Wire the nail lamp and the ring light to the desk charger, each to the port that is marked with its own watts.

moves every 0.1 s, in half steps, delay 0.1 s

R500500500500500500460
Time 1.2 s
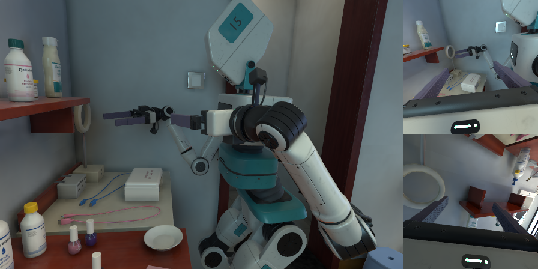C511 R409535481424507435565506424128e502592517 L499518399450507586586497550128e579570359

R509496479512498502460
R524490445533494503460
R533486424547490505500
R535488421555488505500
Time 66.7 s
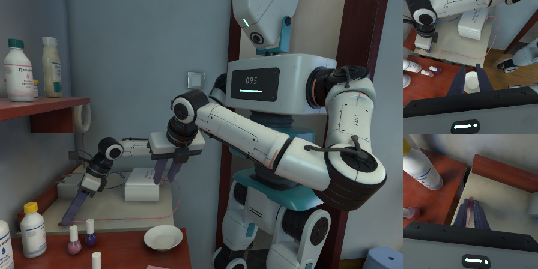C511 R399608414452585481465501594017e483556481 L476565405471582550586500551030e560532338

hold
R500504500500500500492
R500504500500500500492
R500504500500500497492
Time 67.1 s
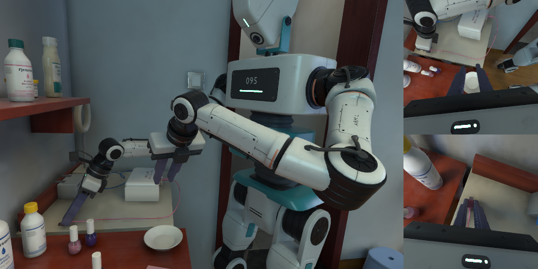C511 R399608414451585482465500594017e483556481 L477565405471582550586500551030e560532338

hold
hold
hold
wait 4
R498476519500502500500
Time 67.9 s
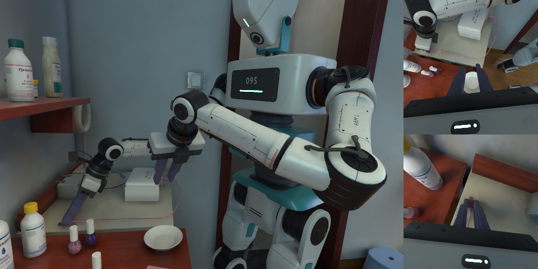C511 R399608414452586482465500594016e483556481 L476565405471582550586500551030e560532338

R495450542499504502500
R490442571499506502500
R488452593499506502500
R485466603499508502500
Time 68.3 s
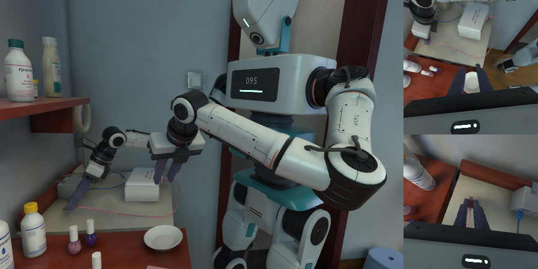C511 R397597429450585483468500595016e483558491 L476565405471582550586500551030e560532338

R485480606500510503500
R484490607500510503500
R484496610499510504500
R485500608499510504500
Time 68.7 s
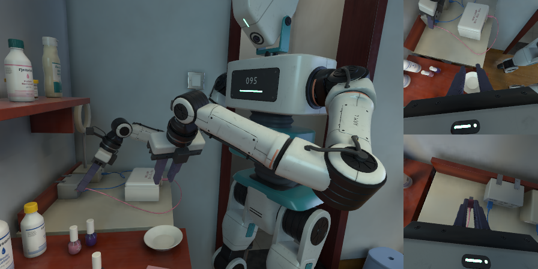C511 R394594452447583486475501597016e486561506 L476565405471582550586500551030e560532338

R485504606500510503500
R485514603500510503500
R487524594500508503500
R486534573
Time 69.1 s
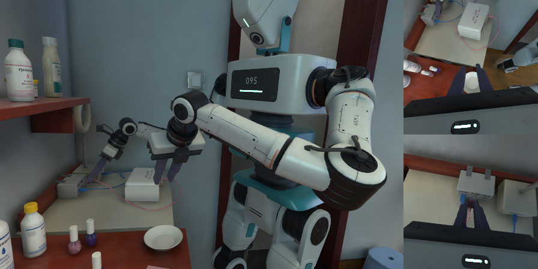C511 R391597474444582489482500598016e491561519 L476565405471582550586500551030e560532338

R485538552
R492526527500502500500
R497510508
R500502500
